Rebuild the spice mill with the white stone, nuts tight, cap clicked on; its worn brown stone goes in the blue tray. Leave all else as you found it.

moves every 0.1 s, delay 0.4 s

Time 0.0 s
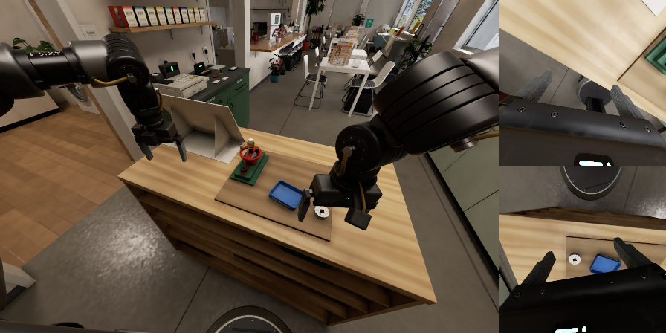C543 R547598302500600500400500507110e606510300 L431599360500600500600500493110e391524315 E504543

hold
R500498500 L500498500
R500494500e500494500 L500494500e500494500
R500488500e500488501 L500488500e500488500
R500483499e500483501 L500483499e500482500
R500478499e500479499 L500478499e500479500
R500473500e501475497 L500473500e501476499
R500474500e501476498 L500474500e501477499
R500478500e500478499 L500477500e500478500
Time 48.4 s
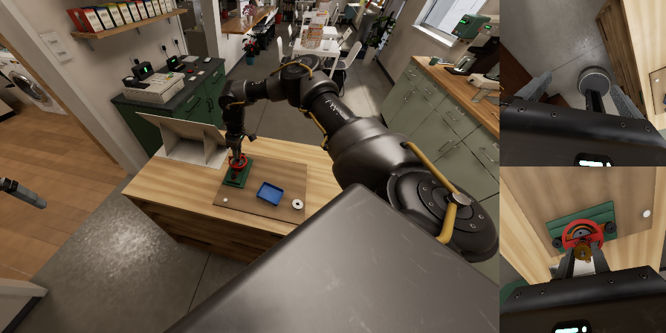C550 R487648390500600500495500400031e536552365 L365597289500600500583500556110e362521229 E465549

R500500499500446500500
R500500499500446500500e500501500
R500500499500446500500
R500500499500446500500e500501500
R500500499500447500500e500502500
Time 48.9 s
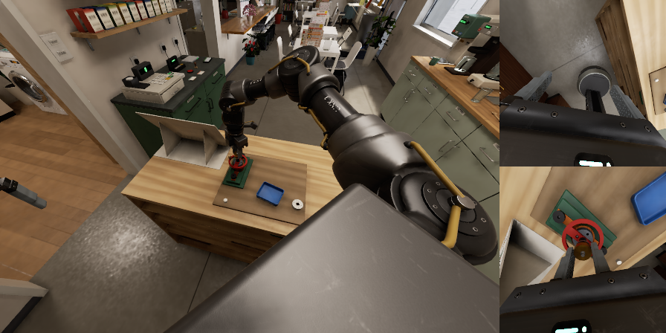C550 R487648390500600500575500434031e535549364 L365597289500600500583500556110e362521229 E465549

R500500499500447500500e500501500
R500500499500446500500e500502500
R500500499500447500500
R500500499500447500500e500500500
R501500499500446500500e499500500
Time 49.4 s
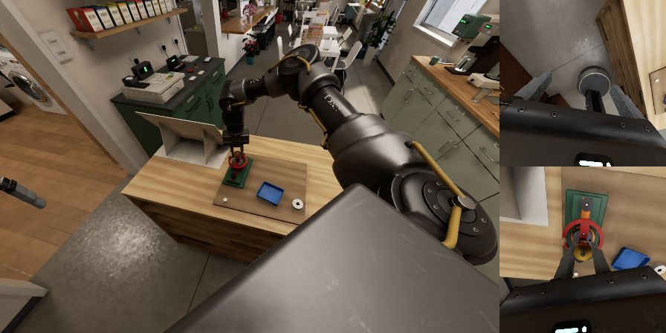C550 R487648390500600500593500537031e535549364 L365597289500600500583500556110e362521229 E465549

R501500499500446500500e500500500
R501500499500446500500e499503500
R501500499500451500500
R501499500500469500500
R500498500500488500500
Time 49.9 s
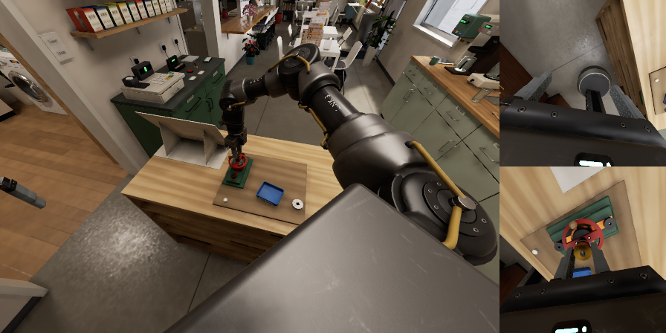C550 R487648390500600500529500596031e535549364 L365597289500600500583500556110e362521229 E465549

R500497500
hold
hold
hold
R500486500
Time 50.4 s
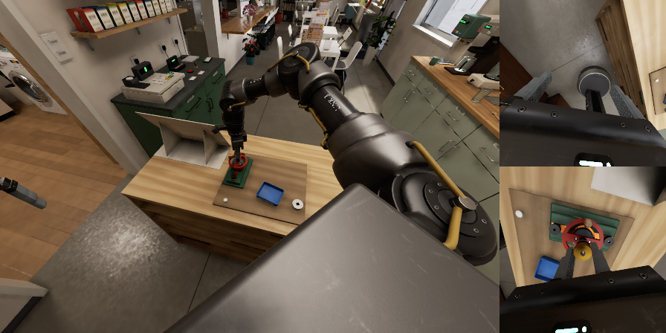C550 R487648390500600500481500598031e535548364 L365597289500600500583500556110e362521229 E465549

R500475498
R502478492500502500500
R505491483500504500500
R507504472500507500500
R509514464500509500500
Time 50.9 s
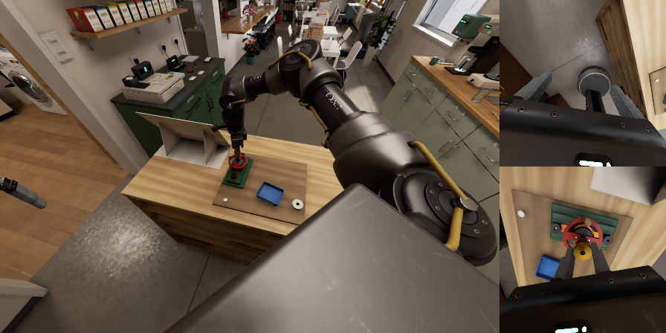C550 R487643389500600500482500598031e536545364 L365597289500600500583500556110e363521228 E465549

R510521459499510500500
R510524457499510500500
R509526458500510500500
R509527459500510500500
R509529460499510500500
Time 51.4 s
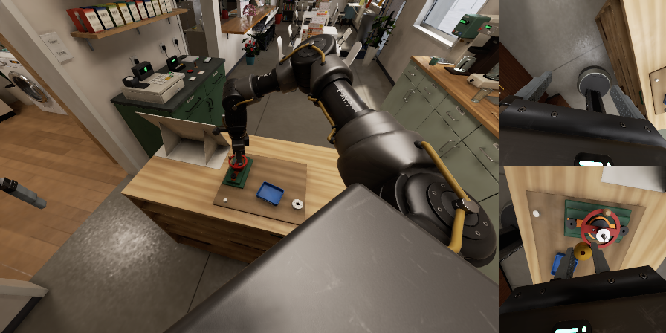C550 R490646374500600500495500600031e543546365 L365597289500600500583500556110e362521229 E465549

R509530462499510500500
R508530466500509500500
R507529469500509500500
R506527475500508500500
R505525481500507500500
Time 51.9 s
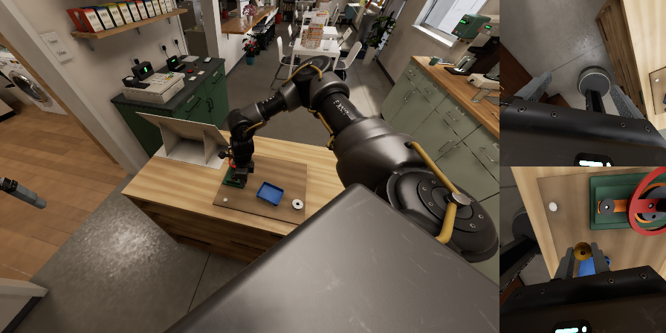C550 R496663351500600500516500599031e545558366 L365597289500600500583500556110e362521229 E465549

R503523487500505500500
R501520492500504500500
R501516496
R501512499500501500500
R500506500
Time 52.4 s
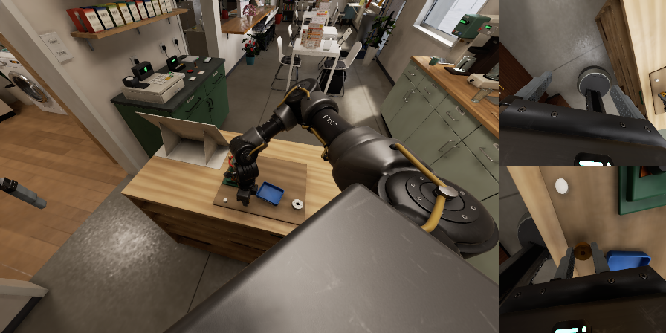C550 R498675340500600500527500596031e542571365 L365597289500600500583500556110e362521229 E465549

hold
hold
R500500500500500500515
hold
hold
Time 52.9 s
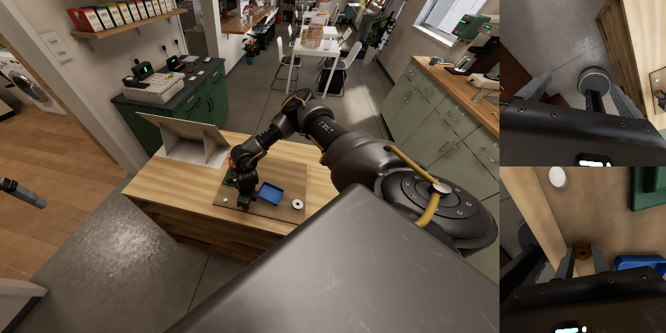C550 R498681339500600500529500596031e541575364 L365597289500600500583500556110e362521229 E465549

hold
R500495500
R500487500
R499477504500504500500
R497467513500510500500e504472504
R495462523500515500500
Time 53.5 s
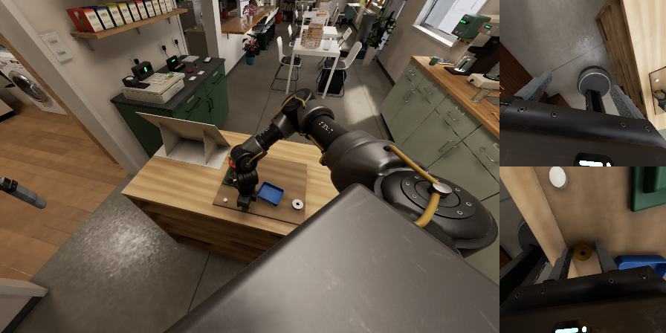C550 R498680339500600500529500596046e541575364 L365597289500600500583500556110e362521229 E465549

R493463533500517500500
R491466539499518500500
R490469543499519500500
R490472545500519500500
R490475545501518499500
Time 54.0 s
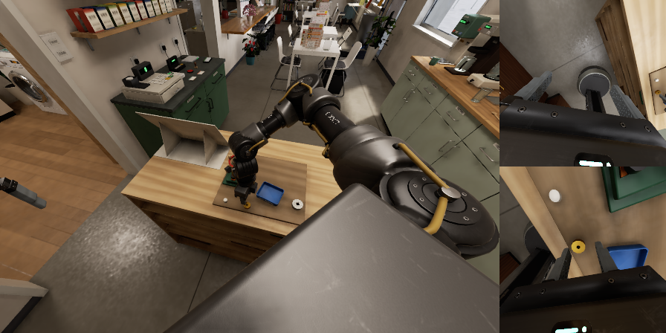C550 R497665347500600501544500590046e545562366 L365597289500600500583500556110e362521229 E465549

R489478545500517499500
R490483543500516500500
R491489538501515500500
R492495534501513500500
R494502528500511500500
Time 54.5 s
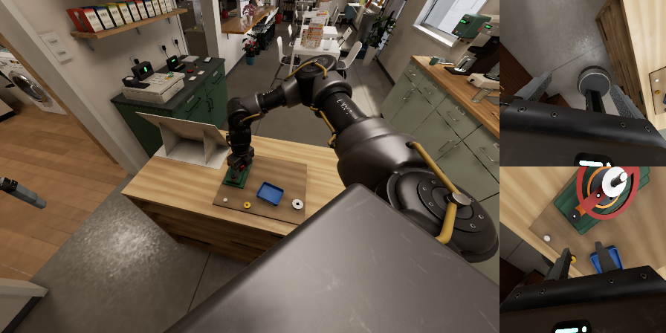C550 R491650370500600500572500569046e545553366 L365597289500600500583500556110e362521229 E465549

R496510519500508500500
R498513510501506500500
R499512504
R500507501
hold
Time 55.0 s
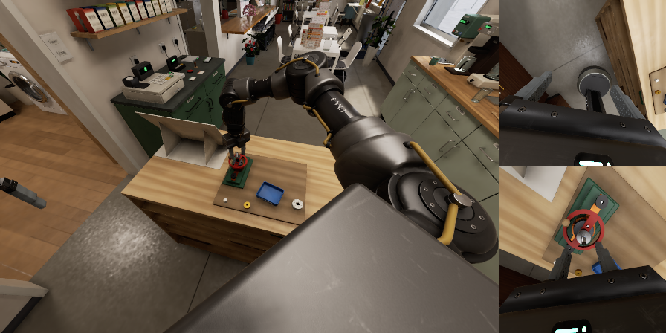C550 R487647388500600499587500550046e538554365 L365597289500600500583500556110e362521229 E465549

hold
R500500500500500500460
R500500500500500500460
R500500500500500500460
R500500500500500500471
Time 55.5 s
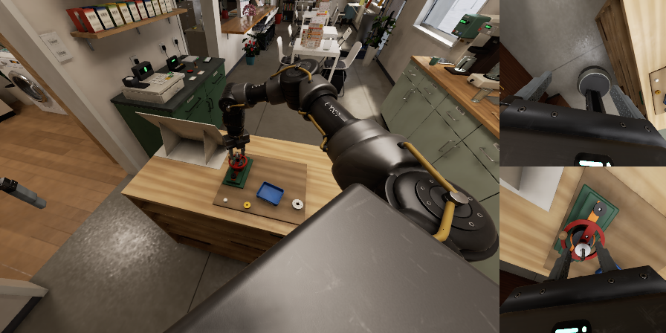C550 R487651390500600500588500547046e537557365 L365597289500600500583500556110e362521229 E465549

hold
R501497499e500493500
R501493499e501492500
R500488500
R500485500
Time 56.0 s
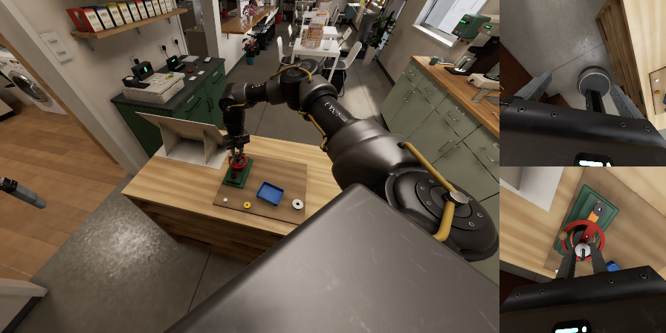C550 R487651390500600500589500547027e536557365 L365597289500600500583500556110e362521229 E465549

R500484500
R500484500
R500486500
R501489499
R509494497500501500500
